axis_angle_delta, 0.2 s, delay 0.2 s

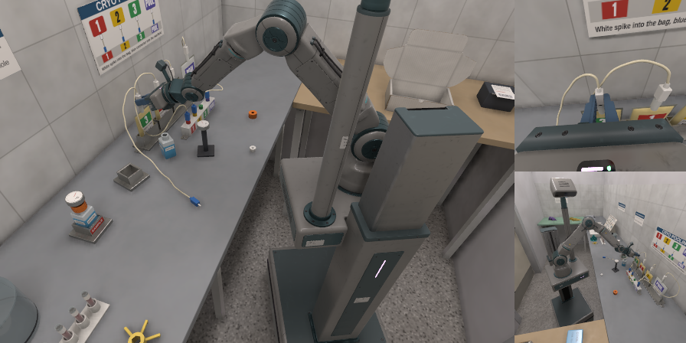R 352 674 166, 36 85 -39, 92 -40 -1, 13. Base. Camera -594 397 711, 72 -9 -69, -10 -99 3

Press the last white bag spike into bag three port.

position: 0.0 0.1 0.2; rotation: 0.92 -0.39 0.07 0.8; gripper: 0.0
base: 0.0 0.0 0.0
